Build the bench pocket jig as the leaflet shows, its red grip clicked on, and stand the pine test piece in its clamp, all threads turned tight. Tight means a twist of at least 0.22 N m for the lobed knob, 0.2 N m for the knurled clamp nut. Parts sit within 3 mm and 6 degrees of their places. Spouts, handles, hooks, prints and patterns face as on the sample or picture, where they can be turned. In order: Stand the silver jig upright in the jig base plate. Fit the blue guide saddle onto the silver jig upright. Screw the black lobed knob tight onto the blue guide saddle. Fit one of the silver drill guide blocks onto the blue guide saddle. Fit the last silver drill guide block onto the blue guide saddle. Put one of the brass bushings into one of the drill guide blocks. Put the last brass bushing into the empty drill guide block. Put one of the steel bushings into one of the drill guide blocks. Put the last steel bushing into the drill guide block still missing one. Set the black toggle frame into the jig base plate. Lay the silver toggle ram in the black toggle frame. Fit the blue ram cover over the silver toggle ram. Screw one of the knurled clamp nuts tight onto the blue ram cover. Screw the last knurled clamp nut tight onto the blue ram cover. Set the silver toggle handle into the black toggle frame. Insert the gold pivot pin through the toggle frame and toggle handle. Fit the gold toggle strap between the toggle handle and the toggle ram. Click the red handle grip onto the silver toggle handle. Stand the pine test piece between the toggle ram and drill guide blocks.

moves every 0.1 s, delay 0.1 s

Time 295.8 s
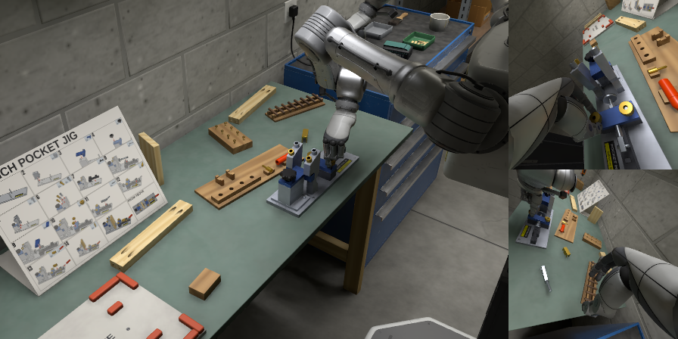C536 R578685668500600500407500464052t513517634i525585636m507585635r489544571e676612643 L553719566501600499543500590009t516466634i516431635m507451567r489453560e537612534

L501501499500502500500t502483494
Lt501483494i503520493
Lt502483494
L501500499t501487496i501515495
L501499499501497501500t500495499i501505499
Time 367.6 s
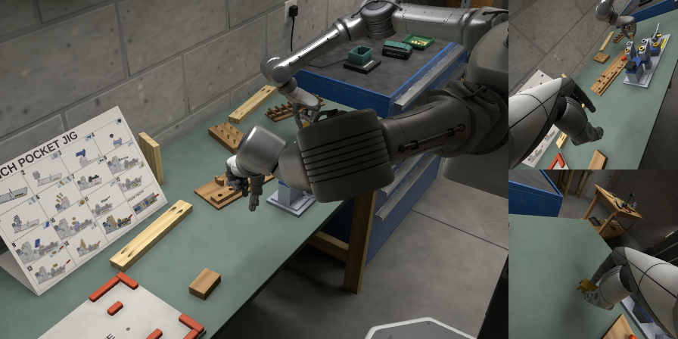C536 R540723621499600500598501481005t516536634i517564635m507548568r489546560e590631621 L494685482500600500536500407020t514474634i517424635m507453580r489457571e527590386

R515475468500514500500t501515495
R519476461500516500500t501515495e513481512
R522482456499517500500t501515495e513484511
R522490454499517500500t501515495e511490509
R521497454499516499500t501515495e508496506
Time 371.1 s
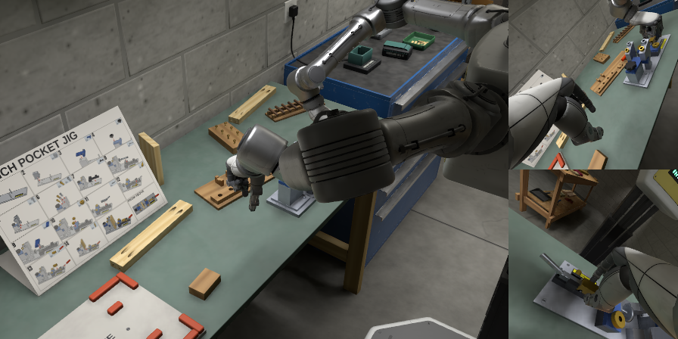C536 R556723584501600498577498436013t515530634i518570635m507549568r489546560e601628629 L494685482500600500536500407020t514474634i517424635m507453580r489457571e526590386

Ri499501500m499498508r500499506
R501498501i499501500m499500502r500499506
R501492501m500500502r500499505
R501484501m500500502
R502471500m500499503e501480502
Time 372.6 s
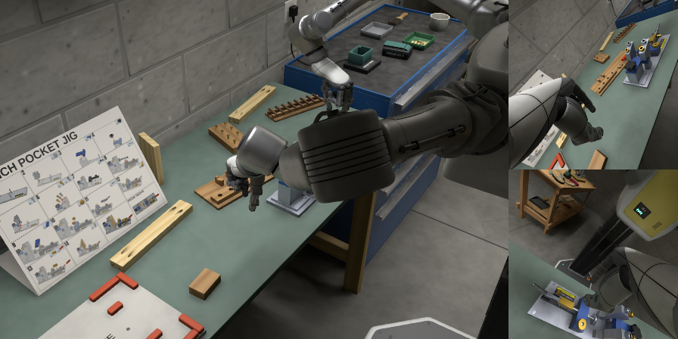C536 R556686584501600498577498436014t515530634i517572636m507547580r489544571e607605632 L494685482500600500536500407020t514474634i517424635m507453580r489457571e526590386

R502500500
hold
hold
R502499500 B501503500
B504510500
B508521500
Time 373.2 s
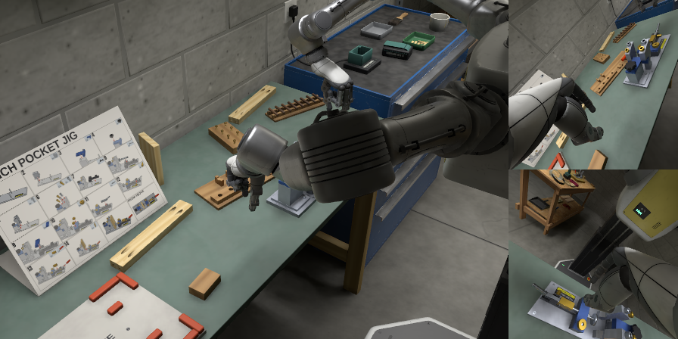C536 R556686584501600498577498436014t515530634i517572636m507547580r489544571e606605632 L494685482500600500536500407020t514474634i517424635m507453580r489457571e526590385

B512533500
B516543501
B519551501
B521556501
B523560500
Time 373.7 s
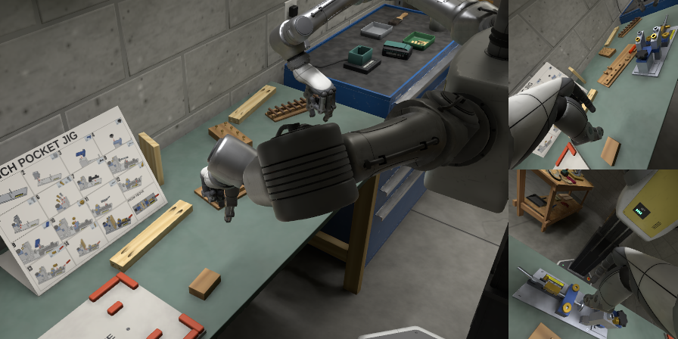C536 R540686573501600497577498436014t515530634i517572636m507547580r489544571e590605621 L479685470500600500536500407020t514474634i517424635m507453580r489457571e511590374

B524562500
B523562500
B522559501
B520554501
B518547501
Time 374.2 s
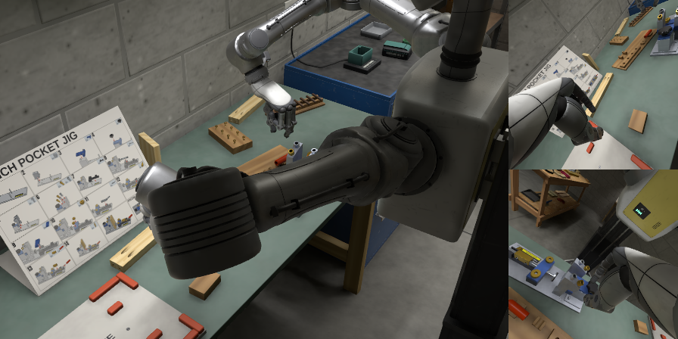C536 R512686553501600498577498436014t515530634i517572636m507547580r489544571e563605601 L450686450500600500536500407020t514474634i517424635m507453580r489457571e483590354

B515539500
B511529500
B506517500
hold
hold
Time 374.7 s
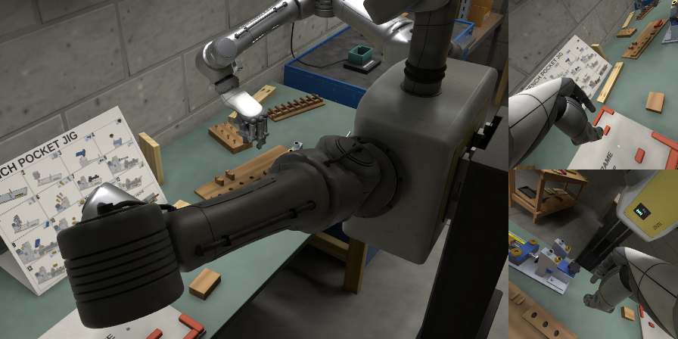C536 R496686541501600498577498436014t515530634i517572636m507547580r489544571e547605590 L434686438501600500537500407020t514474634i517424635m507453580r489457571e467590343

hold
hold
hold
hold
hold
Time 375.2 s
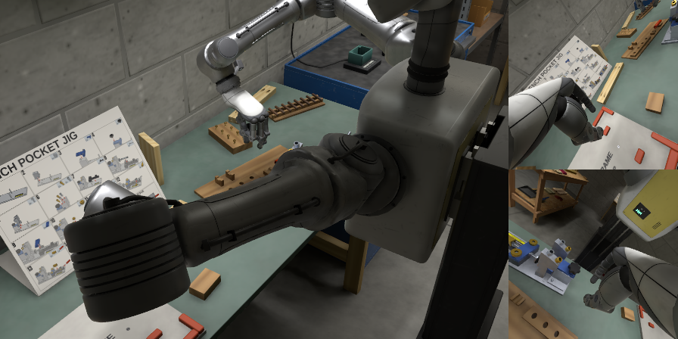C536 R497686541501600498577498436014t515530634i517572636m507547580r489544571e546605589 L435685439500600500537500407020t514474634i517424635m507453580r489457571e467590343

hold
hold
hold
R505502507t500499500
R509505515500501500500
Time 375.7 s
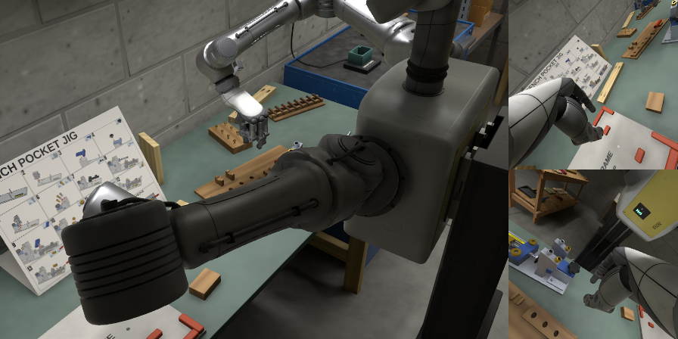C536 R497686541501600498577498436014t515530634i517572636m507547580r489544571e546605589 L435685439500600500537500407020t514474634i517424635m507453580r489457571e467590342

R515510527500502500500
R520514536501503500500e523505512
R523517542501503501500e525504512
R523519542501503501500
R521523540501503500500
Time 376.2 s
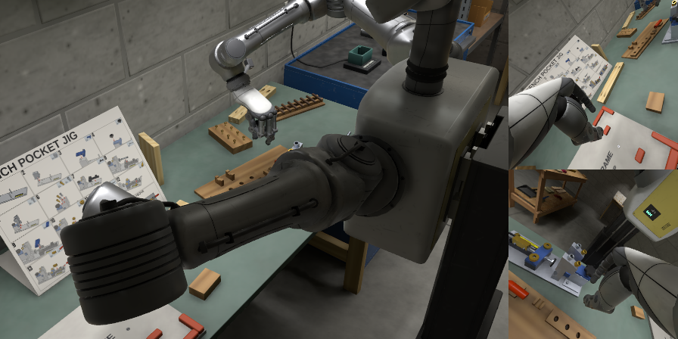C536 R504692556501600498575498434015t515529634i517572636m507547580r489544571e557607595 L435685439500600500537500407020t514474634i517424635m507453580r489457571e467590342

R520528536501503500500
R517534532501503500500
R515539528501503500500e506519503
R513540524501503501500
R511538520501502501500
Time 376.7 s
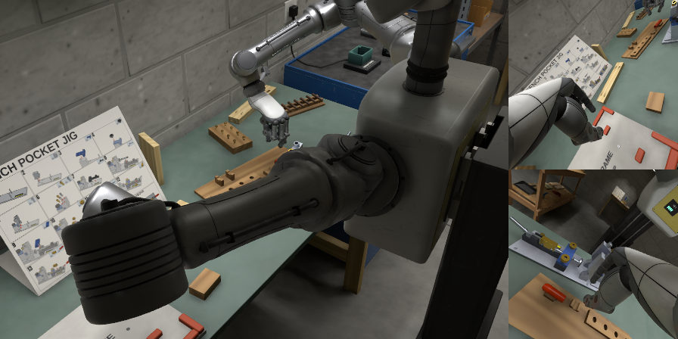C536 R513708574501600499571499429015t515529634i517572636m507547580r489544571e566615599 L435685439500600500537500407020t514474634i517424635m507453580r489457571e467590342

R509529514
R506519509501501500500
R503509504
hold
R501499499
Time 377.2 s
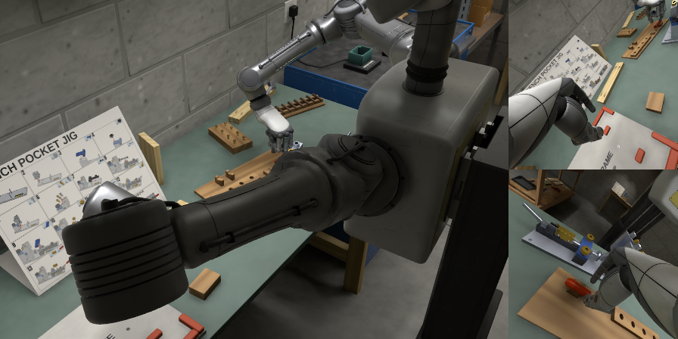C536 R517722582500600499569499427015t515529634i517572636m507547580r489544571e567623599 L435685439500600500537500407020t514474634i517424635m507453580r489457571e467590342

hold
hold
hold
R500506498500501500500
R498513496500502500500
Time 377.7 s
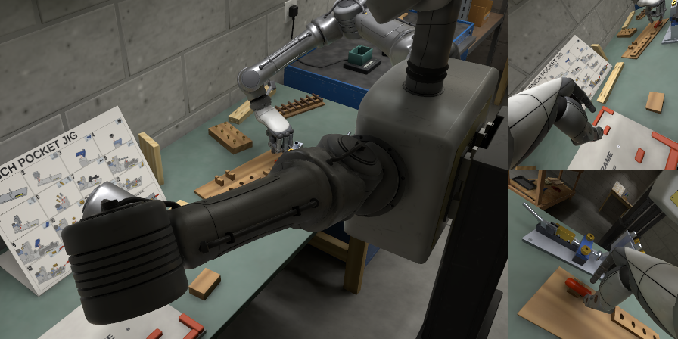C536 R517722582500600500569500427015t515529634i517572636m507547580r489544571e567623599 L435685439500600500537500407020t514474634i517424635m507453580r489457571e467590342

R499516497e492510497
R500514499500501501500e492507497
R501508499e495504498
R501503499e497505499
hold
